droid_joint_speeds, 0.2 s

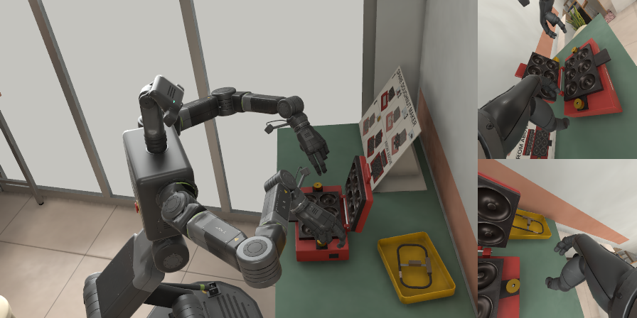R joints 123 69 -115 134 55 -103 114, 415 -360 163, 13 -11 -99, 59 -79 16, 60, tips 15 9 124, 24 84 125, 6 84 125, -10 41 64, -21 39 59. L joints 83 27 -71 89 96 -56 -40, 529 -32 149, 23 -20 -95, 4 98 -20, 59, tips 15 -9 124, 23 -84 125, 6 -84 126, -10 -41 64, -21 -39 59. Torso joints 236. Base. Camera -36 -1360 1372, 17 76 -62, 94 -31 -12

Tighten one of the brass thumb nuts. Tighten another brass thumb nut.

[0.09, 0.04, -0.09, 0.04, -0.10, -0.07, -0.12, 0.38, 0.000, 0.000, 0.000, 0.000, 0.000, 0.000, 0.000, 0.000, 0.000, 0.000, -0.005, 0.005, 0.000, 0.000, 0.000, -0.06, 0.37, -0.10, 0.65, -1.12, 0.63, 1.39, 0.38, 0.000, 0.000, 0.000, 0.000, 0.000, 0.000, 0.000, 0.000, 0.000, 0.000, 0.005, 0.001, 0.000, 0.000, 0.000, 0.000, 0.000, 0.000, 0.00]
